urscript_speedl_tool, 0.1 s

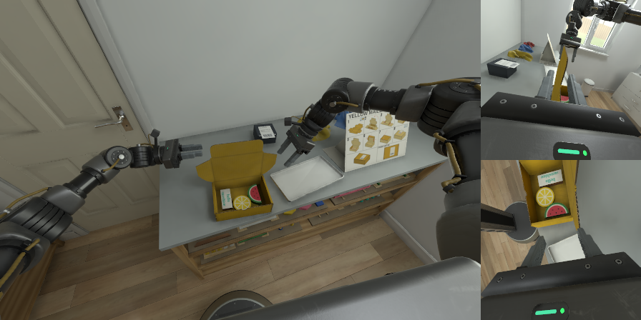R 174 486 481, -47 88 -12, -21 2 98, 62. L -155 437 469, 98 0 18, 18 -3 -98, 27. Base. Head -11 46. Camera 1519, 0 72 69, 100 0 0

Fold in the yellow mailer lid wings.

speedl(in_tool([-0.004, 0.153, -0.009, -0.04, 0.10, 0.01]), a=5) # right
rq_move(120) # right
speedl(in_tool([0.000, 0.000, 0.000, 0.00, 0.00, 0.00]), a=5) # left
rq_move(192) # left
set_base([0.000, 0.000, 0.00])
set_head([0.00, 0.00])
